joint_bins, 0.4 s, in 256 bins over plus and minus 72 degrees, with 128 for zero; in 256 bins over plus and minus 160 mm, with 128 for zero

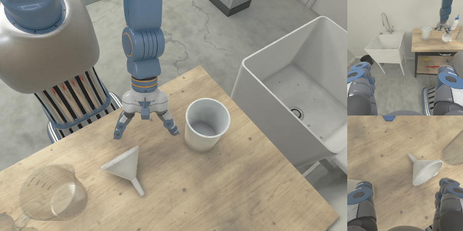R joints 12 38 -66 129 35 -3 120, 108 -575 143, -28 -43 -86, -84 55 0, 115, tips 0 -72 116, 15 71 117, -15 71 117. L joints 13 19 -4 118 56 63 -48, 426 113 353, 15 -90 -41, -99 -14 -6, 115, tips 0 72 116, 15 -71 117, -15 -71 117. Torso joints 348. Camera -4 -803 695, 31 36 -88, 82 -57 5

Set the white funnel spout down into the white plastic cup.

112 164 127 133 147 111 147 255 128 128 128 128 128 128 128 128 128 128 128 128 128 128 128 128 255 128 128 128 128 128 128 128 128 128 128
